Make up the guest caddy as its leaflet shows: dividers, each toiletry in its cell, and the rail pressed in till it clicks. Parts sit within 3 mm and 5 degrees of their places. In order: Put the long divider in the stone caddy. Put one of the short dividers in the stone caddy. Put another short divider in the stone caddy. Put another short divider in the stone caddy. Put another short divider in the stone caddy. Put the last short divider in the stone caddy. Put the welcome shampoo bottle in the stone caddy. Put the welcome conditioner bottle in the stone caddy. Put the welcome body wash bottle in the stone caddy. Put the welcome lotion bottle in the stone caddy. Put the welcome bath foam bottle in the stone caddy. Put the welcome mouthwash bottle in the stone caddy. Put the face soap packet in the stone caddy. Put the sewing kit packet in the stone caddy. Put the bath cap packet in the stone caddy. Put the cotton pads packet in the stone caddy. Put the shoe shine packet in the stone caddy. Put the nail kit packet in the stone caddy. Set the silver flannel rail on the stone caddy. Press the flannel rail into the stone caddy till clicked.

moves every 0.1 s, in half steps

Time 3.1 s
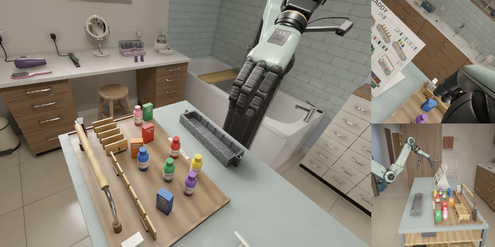C537 R550551349500600500434500425115t519487648i527625649m505626650r484626645e583557430

hold
B500500498
B500500491
B500500482
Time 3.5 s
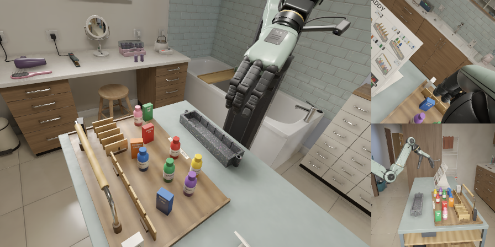C537 R547551350500600500432500426115t519487648i527625649m505626650r484626645e582557431

B500500473
R497500503 B500500466
B500500459
R497500501 B500500452
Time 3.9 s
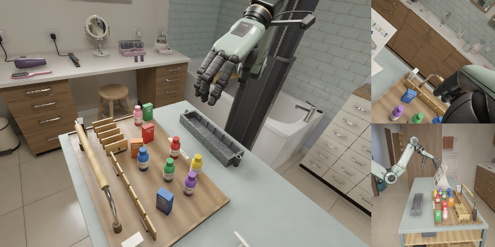C537 R532551358500600500426500433115t519487648i527625649m505626650r484626645e573558435

B500500446
B500500442
B500500439
B500500437
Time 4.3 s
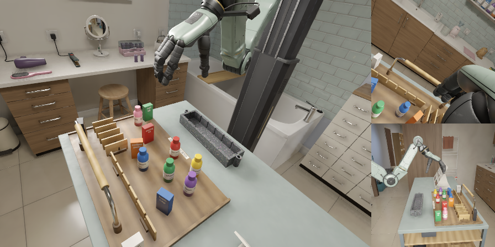C537 R501551379500600500414500449115t519487648i527625649m505626650r484626645e560557444

B500500436
B500500436
B500500437
B500500440
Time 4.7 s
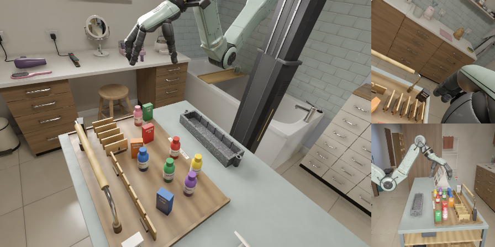C537 R479551401500600500406500465115t519487648i527625649m505626650r484626645e547557457

B500500444
B500500449
B500500455
B500500462
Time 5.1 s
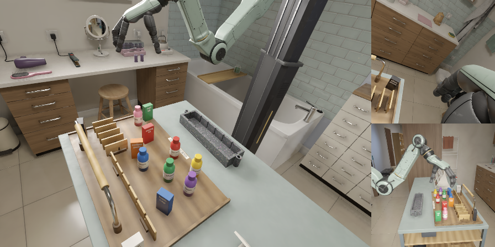C537 R461551427500600500402500482115t519487648i527625649m505626650r484626645e538557469

B500500469
B500500477
R501500498 B500500485
R502500496
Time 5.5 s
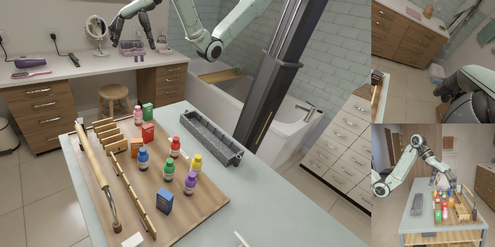C537 R456551436500600499401500488115t519487648i527625649m505626650r484626645e535557475

B508500499
B521500500
B534500500
B541500500
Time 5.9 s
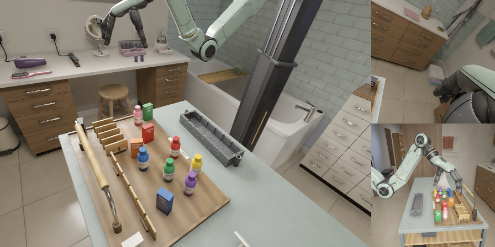C537 R446550435499600500401499488115t519487648i527625649m505626650r484626645e526558474

B543500500
B537500500
R509494500 B526500500
B511500501
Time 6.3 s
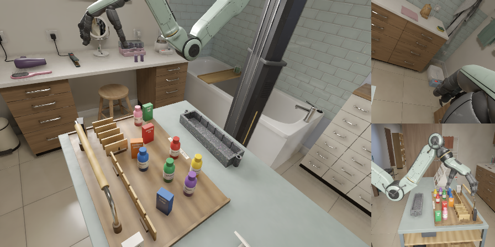C537 R431551433500600500401500488115t519487648i527625649m505626650r484626645e510557472

B501500506
B499500514
B500500524
B500500534
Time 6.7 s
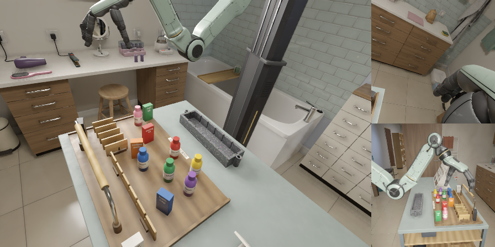C537 R437550425500600499401500483115t519487648i527625649m505626650r484626645e512557468

R497504497 B500500543
R502500496 B500500549
B500500555
B500500559
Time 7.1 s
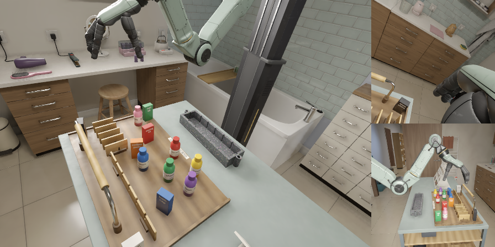C537 R453551401500600500405500468115t519487648i527625649m505626650r484626645e519557457

R500500500 B500500561
B500500562
R500500500 B500500561
B500500559
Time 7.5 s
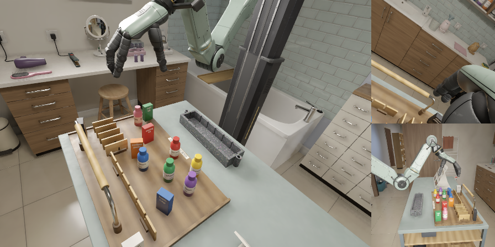C537 R476551376500600500413500450115t519487648i527625649m505626650r484626645e531557444

B500500555
B500500549
B500500542
B500500534
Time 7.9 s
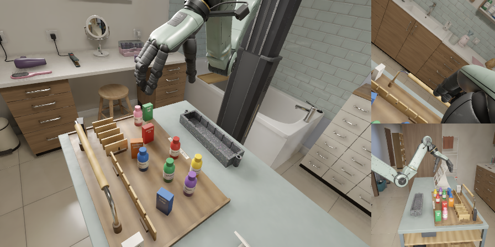C537 R495551362500600500421500439115t519487648i527625649m505626650r484626645e543557435

B500500525
R498500504 B500500515
R497500503
hold
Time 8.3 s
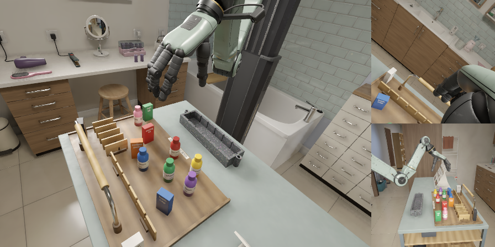C537 R503551357500600500424500435115t519487648i527625649m505626650r484626645e547557433

hold
hold
hold
R500502500
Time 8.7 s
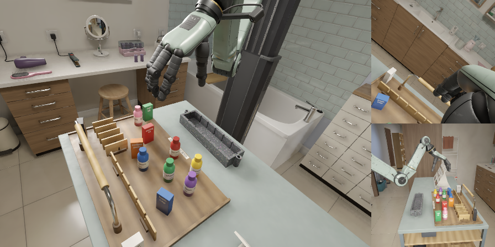C537 R503551357500600500424500435115t519487648i527625649m505626650r484626645e547557433

R500512500e500512500
R500528500e500528500
R500540500e500540500
R500542500e500542500
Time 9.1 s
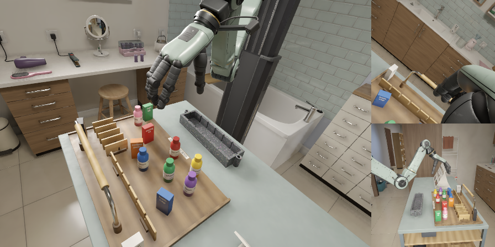C537 R503558357500600500424500435115t519487648i527625649m505626650r484626645e547563433

R500534500e499536497
R500520500e499522497
hold
hold
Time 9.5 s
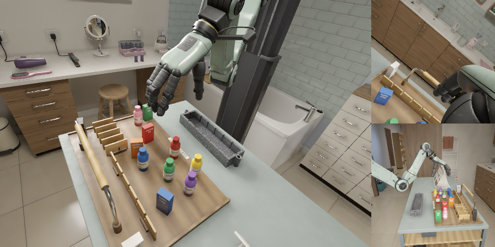C537 R503561357500600500424500435115t519487648i527625649m505626650r484626645e546568433

hold
hold
R500494500t500502501i500498501m500498500r500498500
R500486500t500505501i500495501m500495500r500495500
R497488497t500508501i500492501m500492500r500492500
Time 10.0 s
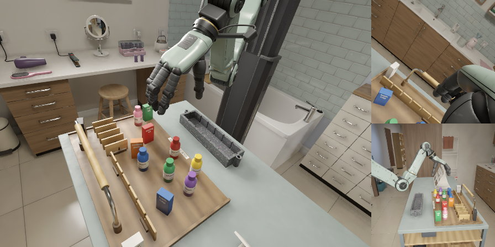C537 R503560357500600500424500435114t520490648i527622650m505624650r484624645e546567432

R493494490t500509500i500491500m500490500r500490500
R486498483499502502500t500510500i500490500m500489500r500490500
R479500475499504502500t500510500i500490500m500489500r500489500
R473500468497508503500t500511500i500490500m500489500r500489500
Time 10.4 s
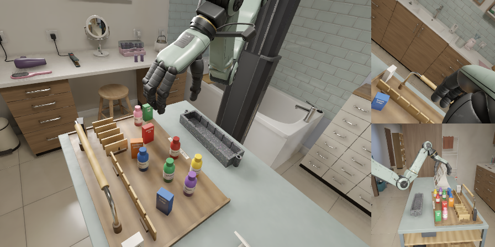C537 R500559354499600500423499436089t520502649i527609650m505610650r484611645e545565430

R471498463496510505500t500511500i500490500m500489500r500489500
R468498459496512505500t500511500i500490500m500489500r500490500
R466498458493516506500t500511500i500490500m500489500r500490500
R466504458492516507500t500510500i500489500m500489500r500489500
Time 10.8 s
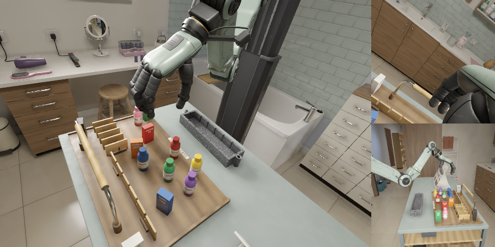C537 R493559346497600497418496443065t520514649i527598650m505598650r484599645e544560426

R468508459492516507500t500509500i500489500m500489500r500489500
R470516460491516505500t500509500i500489500m500490500r500489500
R469524462491516505500t500509500i500489500m500490500r500489500
R471534467491514505500t500510500i500493500m500490500r500489500
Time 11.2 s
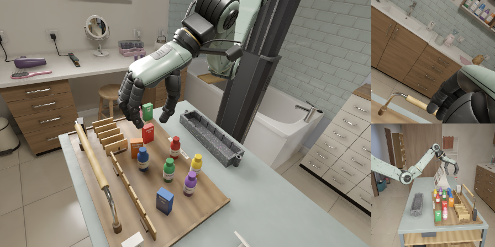C537 R485562335492599492411490455037t520527649i527582650m505583650r484583646e543556423

R474538470492510503500t500510500i500493500m500495500r500495500
R478544472493506501500t500499500i500497500m500499500r500496500
R480548477494502499500t500504499i500494499m500498500
R482552483495498498500t500501500i500498500m500498500r500499500
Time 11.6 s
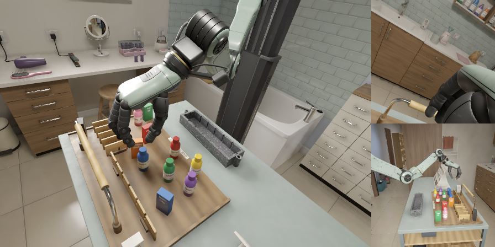C537 R480572329492599488409488460025t520533649i527576650m505577650r484576646e542555423

R485552484495496496500t500501500i500499500m500499500
R488554488497492492500t500507499i500497499m500498499
R489556491497490492500t500501500i500501500m500499500
R490556493499488493500t500502500i500500499m500499500
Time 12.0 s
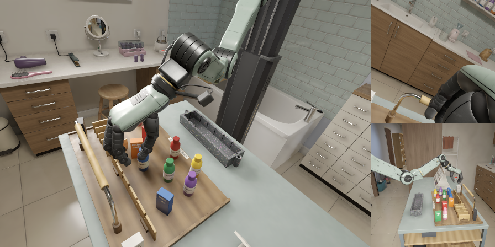C537 R477584325498599486411492456017t520538648i527573650m505575649r484576646e540556425

R492556494502484492500i500502500
R494556495503484493500i500501500
R494556495502486495500
R495552496502488496500
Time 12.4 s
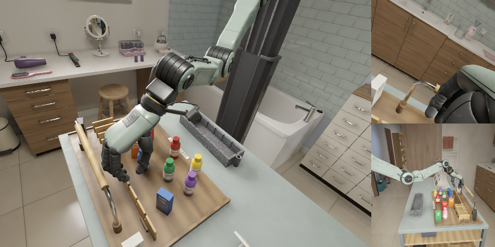C537 R476597324504599489416498445018t520537648i527575650m505575650r484576646e537555425

R498548499502492496500
R500542500500494496500
R497538501m500502500
R498528499
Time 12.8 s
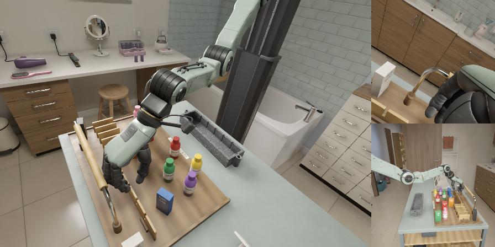C537 R476606324507599490419500441018t520538648i527575650m505575650r484576646e535554426

R500518500500500500500
R502508501
hold
hold
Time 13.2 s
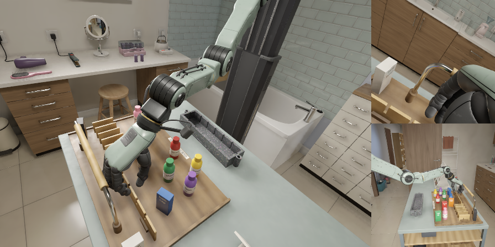C537 R476609324507599490419500441019t520538648i527575650m505576650r484576646e536554426

hold
hold
R498512499
R497524501
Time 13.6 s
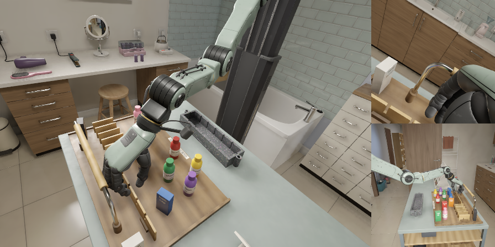C537 R476610324507599490419500441019t520538648i527575650m505576650r484576646e535554426

R497528501
R500526500
R500518500
R500510500
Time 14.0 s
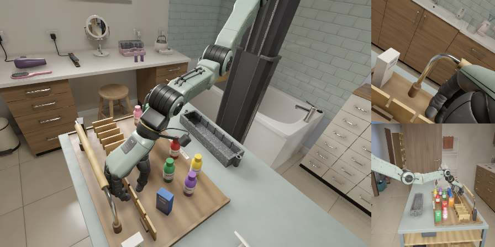C537 R476615324507599490419500441019t520538648i527575650m505576650r484576646e535554426

R500506500
hold
hold
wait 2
Rt500501500i500499500m500499500r500498500
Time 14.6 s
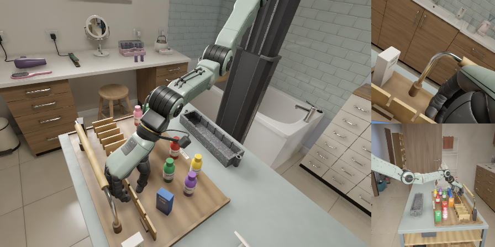C537 R476616323507599490419500441019t520538648i527575650m505576650r484576646e535554426

Rt500504500i500496500m500496500r500495500
Rr500495500
Rt500504500i500496500m500496500r500495500
Rt500504500i500496500m500495500r500495500
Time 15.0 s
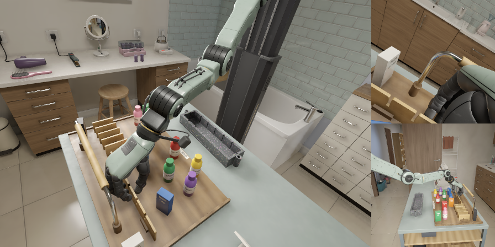C537 R475616323507599490419500441011t520541648i527571650m505572650r484571646e535554426

Ri500496500r500495500
Rt500504500i500496500m500495500r500494500
Rt499504500i500495500m500495500r500495500
Rt499499500i500495500m500495500r500499500
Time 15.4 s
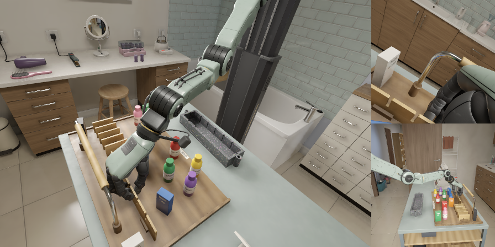C537 R475616323507599490419500441003t520544649i527565650m505565650r484565646e535554426

Rt500502500i500499500m500500499r500498499
Rt501509497i500498499m500500499r500497499
Rt502517494i500495497m500498498r500497499
Rt502520493i500492496m500496498
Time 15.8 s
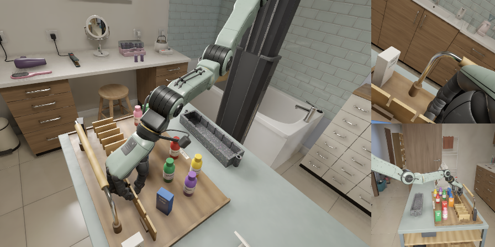C537 R475616323507599490419500441001t520546648i527565650m505566649r483565646e535554426

Rt502518494r501496498
Ri499491497m500495498r501495498
hold
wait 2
R502488501
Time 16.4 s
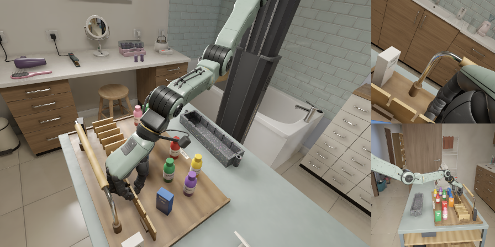C537 R475616323507599490419500441000t520546648i527565650m505565649r484565646e535554426

R502476501
R500472500
R499474502
R499482502
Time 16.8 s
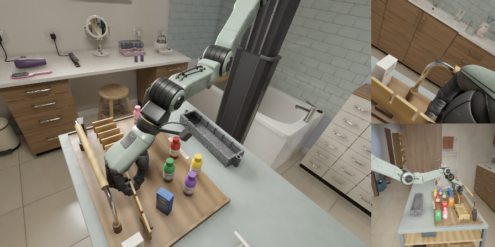C537 R476611324507599490419500441000t520546648i527566650m505564649r484562645e535554426

R500494500
Rt501517494i500489496r500498499
hold
hold
hold
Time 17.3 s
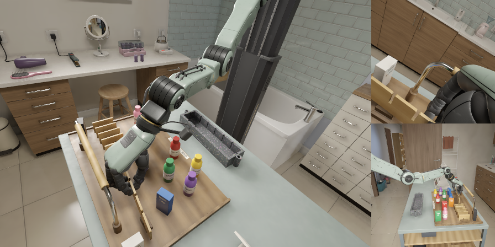C537 R476610324507599490419500441000t520546648i528566650m505564649r484562645e535554426

R501478503
R505456504
R514438513500498500500
R524432524
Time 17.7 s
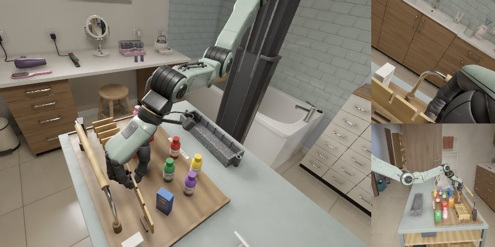C537 R477602325507599490419500441000t520546648i528566650m505564649r484562645e536556427

R533436535500498500500
R541450545
R547460550
R554470555500498500500
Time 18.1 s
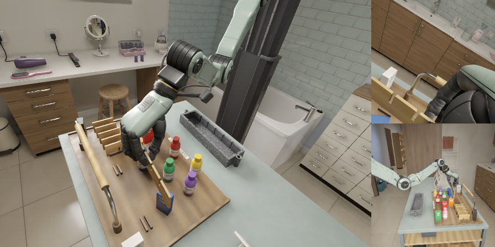C537 R486589334507599489420499440000t520546648i528566650m505564649r484562645e541566433

R561480563500496500500
R569488571503496499500
R572494573503496499500
R575502572501496498500
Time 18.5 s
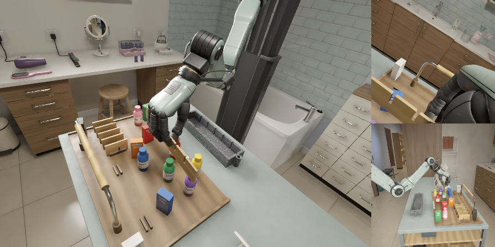C537 R500586350506599488421497438000t520546648i528566650m505564649r484562645e550578444

R576508570
R576516570501498498500
R576524570500496500500
R572530573
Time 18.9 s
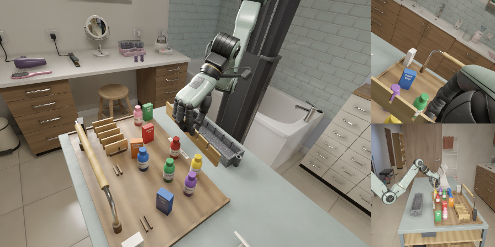C537 R517589365506599487423496437000t520546648i528566650m505564649r484562645e560588458

R569532575502498501500t500517494i499488495m501497499r500499500
R564532576500496500500
R563532575
R561532574r501497499
